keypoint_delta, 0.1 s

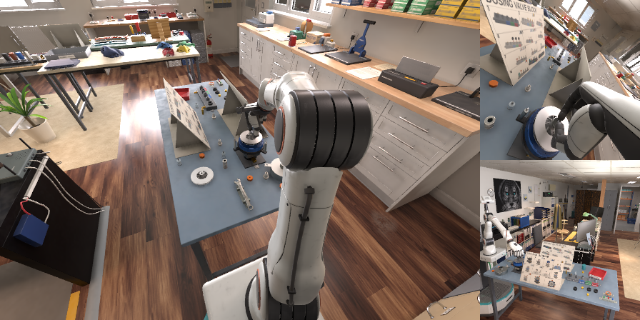R 58 533 717, 2 100 1, -25 0 97, 0, tips 24 52 155, 26 80 157, 9 63 91, -14 60 81, -31 59 73. Base. Head -22 45. Camera 689, 0 71 71, 100 0 0

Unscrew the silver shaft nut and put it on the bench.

R501502501503500497492500502t502511494i501491496m500501499r500500499l501500500 B500500500
